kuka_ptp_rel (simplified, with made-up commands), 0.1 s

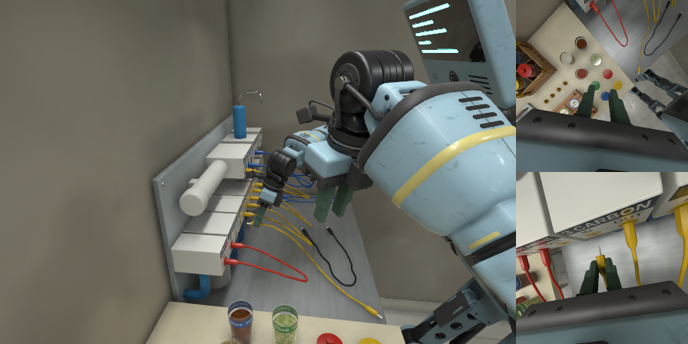R joints 114 29 -99 85 79 -59 63, 635 -110 185, 37 22 -91, -1 -97 -23, 13. L joints 127 56 -65 105 109 -108 1, 450 273 458, 14 -21 -97, -82 -57 0, 26. Torso joints 432. Base. Camera 496 688 693, 15 -91 -38, -99 -15 -3

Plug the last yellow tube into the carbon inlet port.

R: PTP_REL {A1 -0.21, A2 -0.87, A3 0.41, A4 -2.20, A5 0.73, A6 -0.05, A7 -1.57}
R: GRIP(0.2)
